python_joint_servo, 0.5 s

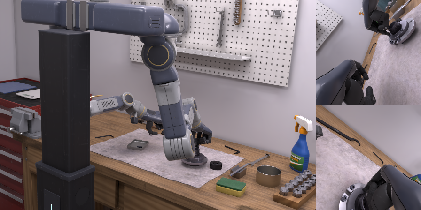R joints 57 15 -84 94 -5 -64 35, 480 -132 61, 1 1 -100, 100 -6 1, 0, tips 21 44 80, 17 48 125, 6 44 74, -10 40 66, -22 39 60. L joints 56 -3 -63 92 29 -42 -62, 493 71 72, 42 1 -91, -61 74 -27, 8, tips 17 -30 106, 18 -64 108, 7 -43 74, -10 -40 66, -21 -39 60. Torso joints 789. Base. Camera -932 -957 677, 78 57 -26, 60 -80 4
right.servo_j([1.001, 0.268, -1.464, 1.642, -0.083, -1.110, 0.617])
right.gripper.move(0.000)
right.move_thumb(0.021, 0.044, 0.080)
right.move_index(0.017, 0.048, 0.125)
right.move_middle(0.006, 0.044, 0.074)
right.move_ring(-0.010, 0.040, 0.066)
right.move_little(-0.022, 0.039, 0.060)
left.servo_j([0.984, -0.055, -1.106, 1.610, 0.502, -0.739, -1.079])
left.gripper.move(0.008)
left.move_thumb(0.017, -0.030, 0.106)
left.move_index(0.018, -0.064, 0.108)
left.move_middle(0.007, -0.043, 0.074)
left.move_ring(-0.010, -0.040, 0.066)
left.move_little(-0.021, -0.039, 0.060)
torso.move(0.789)
base.move(0.000, 0.000, 0.000)

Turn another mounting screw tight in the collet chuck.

right.servo_j([0.218, 0.475, -1.038, 1.328, -0.225, -1.731, 1.767])
right.move_index(0.016, 0.051, 0.126)
left.servo_j([0.983, -0.048, -1.110, 1.608, 0.503, -0.738, -1.071])
left.gripper.move(0.009)
left.move_index(0.018, -0.063, 0.108)
